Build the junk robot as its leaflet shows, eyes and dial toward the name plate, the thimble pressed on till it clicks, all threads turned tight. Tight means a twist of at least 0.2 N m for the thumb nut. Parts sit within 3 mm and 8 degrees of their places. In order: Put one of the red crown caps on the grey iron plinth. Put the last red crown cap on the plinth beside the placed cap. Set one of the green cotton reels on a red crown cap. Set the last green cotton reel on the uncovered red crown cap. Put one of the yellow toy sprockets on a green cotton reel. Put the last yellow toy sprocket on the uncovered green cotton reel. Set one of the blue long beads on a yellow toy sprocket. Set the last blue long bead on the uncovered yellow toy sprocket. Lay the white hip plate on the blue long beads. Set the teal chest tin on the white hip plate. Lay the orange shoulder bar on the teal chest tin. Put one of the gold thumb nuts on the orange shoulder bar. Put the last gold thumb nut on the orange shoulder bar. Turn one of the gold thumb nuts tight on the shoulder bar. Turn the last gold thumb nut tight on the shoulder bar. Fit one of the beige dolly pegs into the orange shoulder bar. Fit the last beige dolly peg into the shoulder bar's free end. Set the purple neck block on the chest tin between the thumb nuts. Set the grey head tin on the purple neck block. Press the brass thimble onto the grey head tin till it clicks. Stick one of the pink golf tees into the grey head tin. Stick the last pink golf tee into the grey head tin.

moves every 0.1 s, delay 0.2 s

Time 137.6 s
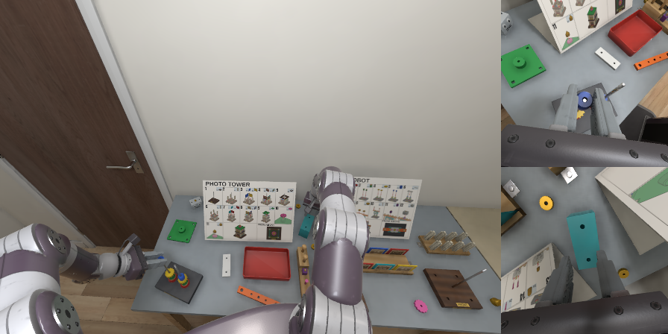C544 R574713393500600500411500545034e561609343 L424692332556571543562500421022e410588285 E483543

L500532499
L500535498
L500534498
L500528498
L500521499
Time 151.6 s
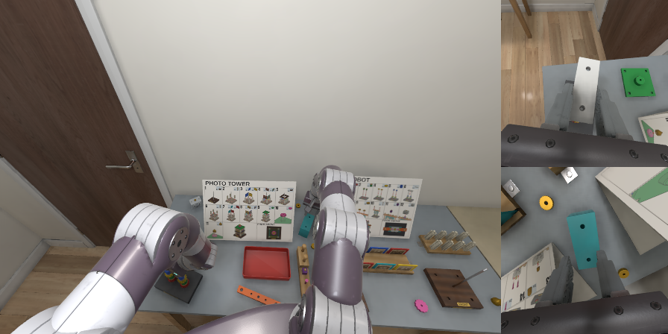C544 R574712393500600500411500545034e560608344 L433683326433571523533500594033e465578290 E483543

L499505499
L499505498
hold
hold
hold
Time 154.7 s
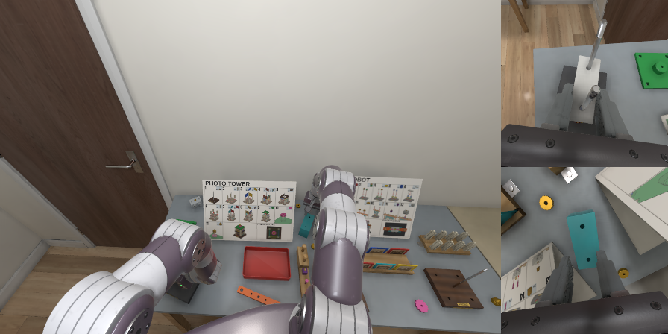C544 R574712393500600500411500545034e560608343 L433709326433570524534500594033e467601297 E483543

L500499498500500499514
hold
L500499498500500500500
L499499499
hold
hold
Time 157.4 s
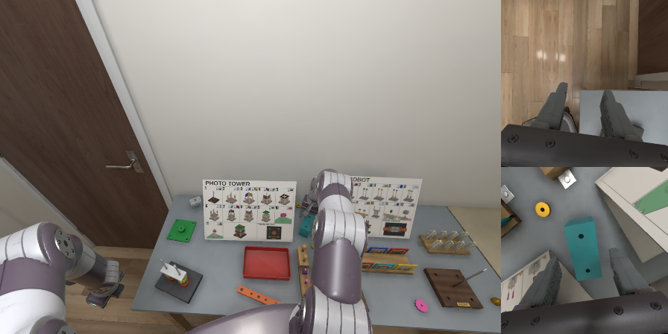C544 R572717391500600500411500545067e560611344 L383699303460591508519500598047e420581280 E483543

L499515497
hold
hold
hold
hold
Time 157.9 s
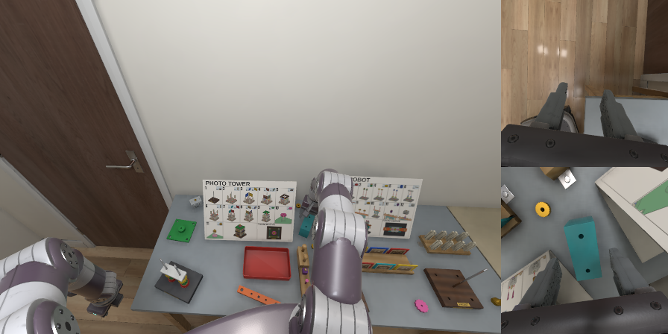C544 R573717391500600500411500545067e560611344 L380711301463593506517500599047e416592281 E483543

hold
L500500499
L500501499
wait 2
L500499499
hold
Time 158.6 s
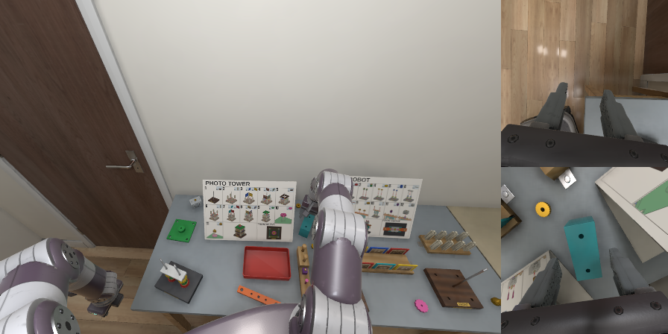C544 R572717391500600500411500545067e560611344 L380712301462592506517500599047e416593281 E483543

R500502499
R500508499
R501514499
R501519498
R501519499
R500517499
R500513499
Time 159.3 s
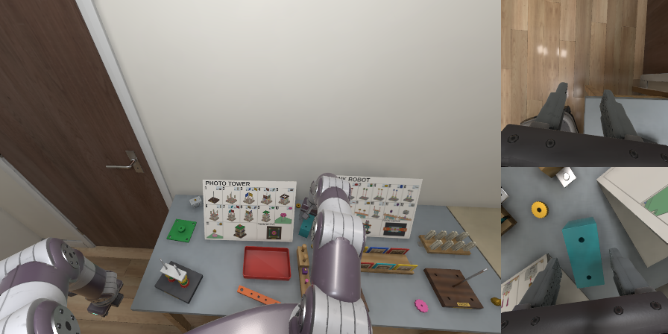C544 R573723391500600499411500545067e560617344 L380712301462592506517500599047e416593281 E483543

R500509499
R500504499501501500500
hold
hold
hold
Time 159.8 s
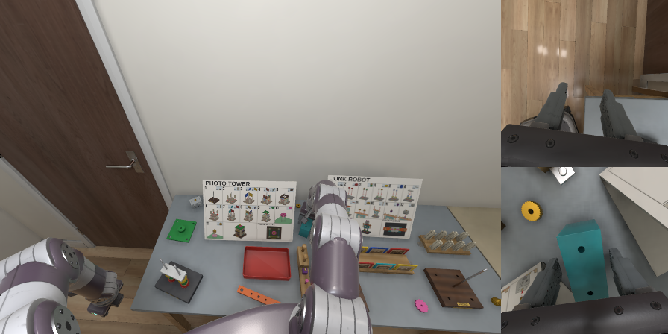C544 R573730391500600500411500545067e560624344 L380712301462592506517500599047e416593281 E483543

R500499499500500500473
hold
hold
hold
hold
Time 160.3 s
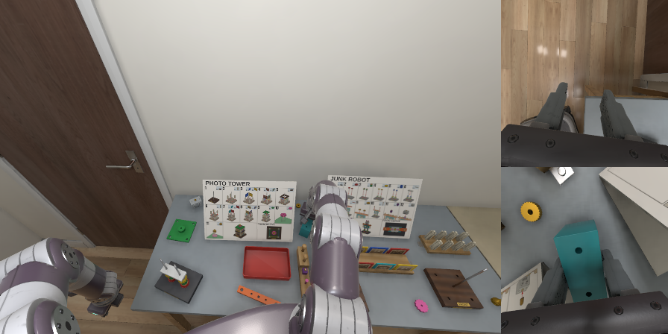C544 R573730391500600500411500546048e560624344 L380712301462592506517500599047e416593281 E483543

hold
R499491499500500500490
R499481500
R497465500
R494452498
R492445497
R490446494
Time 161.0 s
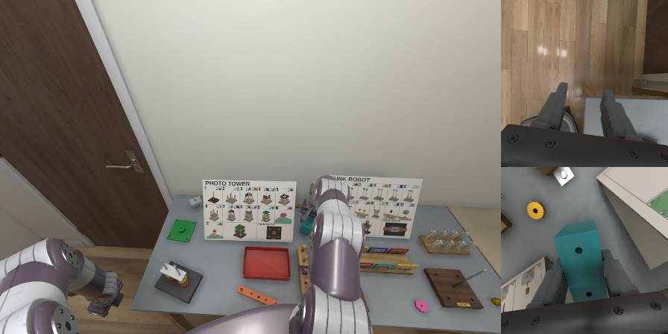C544 R572722391500600500411500546048e560616344 L380712301462592506517500599047e415593281 E483543

R484452484499500500500
R478461472
R472477461
R468491456
R462500461
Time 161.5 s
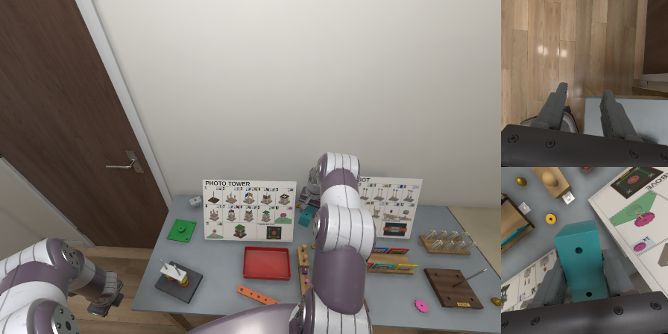C544 R565697385500600501411500546048e555588339 L380712301462592506517500599047e415593281 E483543

R458503470
R462504484
R470503495
R483502500
hold
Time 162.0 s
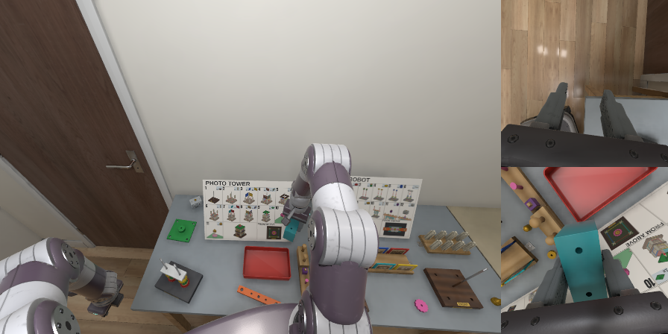C544 R546696368500600500411500546048e544579334 L380712301462592506517500599047e416593281 E483543

hold
hold
hold
R500499499
B499503496
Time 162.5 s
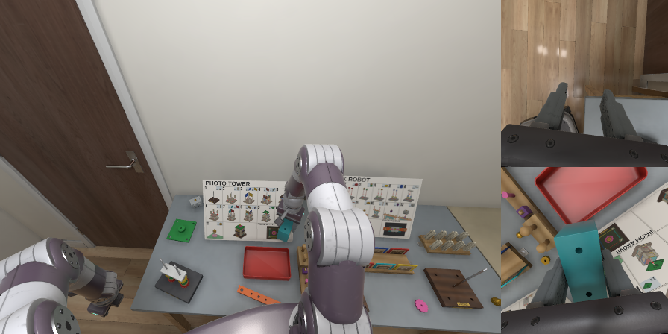C544 R541697368500600500411500546048e541579334 L380712301462592506517500599047e416593281 E483543

B497514483
B494528466
B492540451
B491549441
B490554435
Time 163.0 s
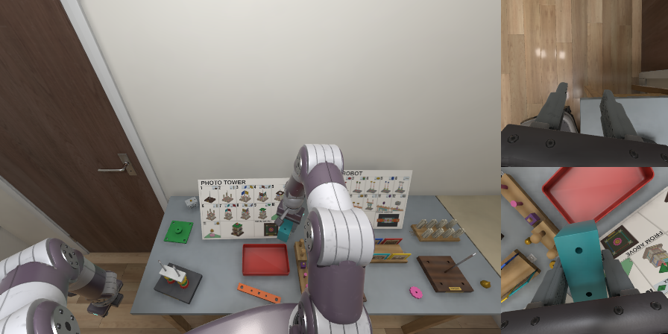C544 R540698367499600499411499546048e539579335 L378711300462592506517501599047e414593279 E483543

B490554435
B492548441
B493538453
B495525468
B498511486
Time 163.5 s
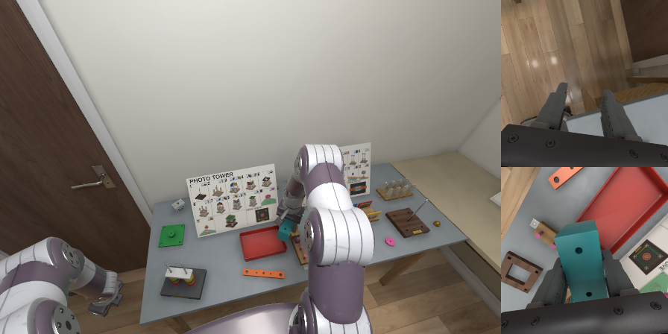C544 R542697369500600500411500546048e542580337 L380712302463593507517500599047e418593282 E483543

R504500500500500500500
hold
hold
hold
hold
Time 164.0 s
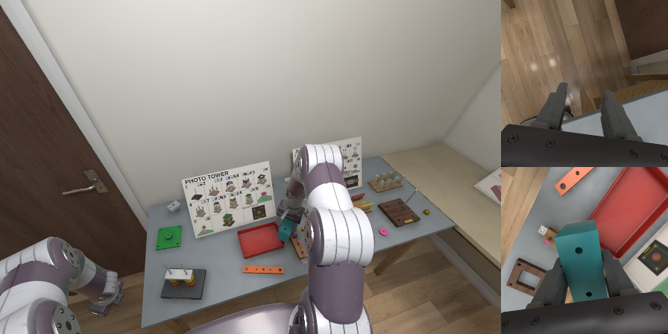C544 R541697368500600500411500546048e540580334 L380711301462592506517500599047e415593281 E483543

hold
hold
hold
R493497491500503500500 L513505489499498495500
R482494481500507500500 L524511479499495489500
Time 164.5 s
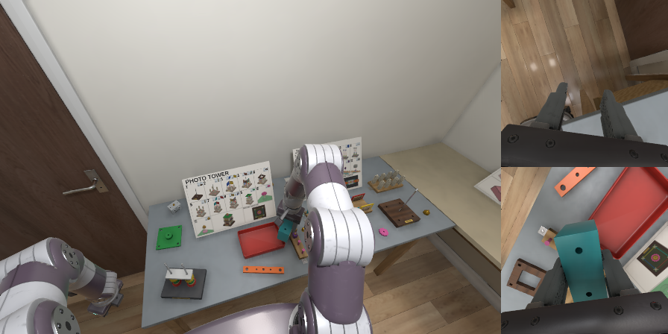C544 R541697368500600500411500546048e541579334 L380712301463592506517500599047e416593281 E483543

R471490471500511500500 L527513475499494487500
R464488464500513500500 L526512476499494488500
R461488461500514500500 L517507485499496492500
R461489461499515501500 L506502495
R460489463499516501500
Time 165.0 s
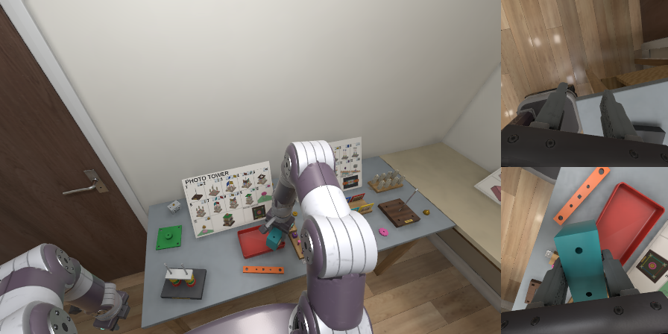C544 R528693355501600501420500560048e533573329 L392718291480598502508500600047e415594279 E483543

R459489463499515500500
R458488465500515500500
R456488466500515501500
R454489469499515501500
R453489472499515501500
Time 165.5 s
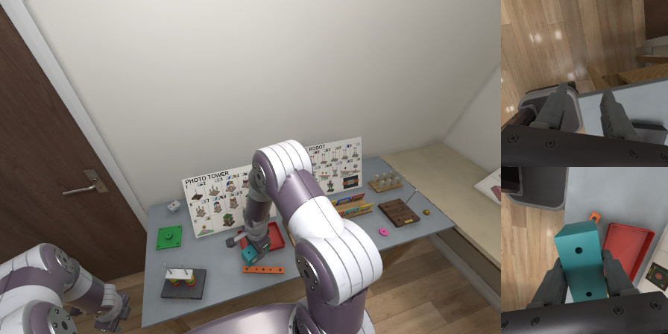C544 R505687336501600501441500581048e517565316 L392718291481598502508500600047e414594279 E483543

R451489475499515501500
R450489478500515501500
R448489480500515501500
R447489483499515501500
R448489484499515501500
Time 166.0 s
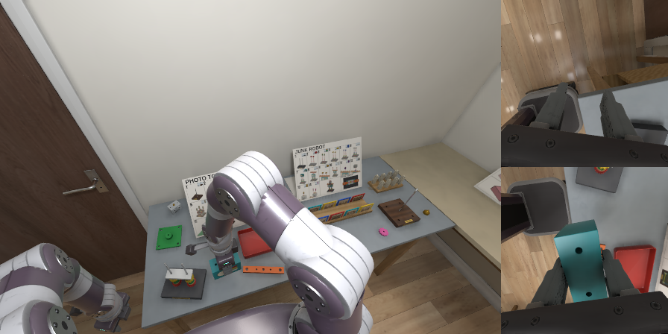C544 R479682322501600501466499594048e503562303 L392718291481598502508500600047e414594279 E483543

R447489485500514501500
R447489485500514501500
R449490485500514501500
R458491488500511501500
R469493491500508501500
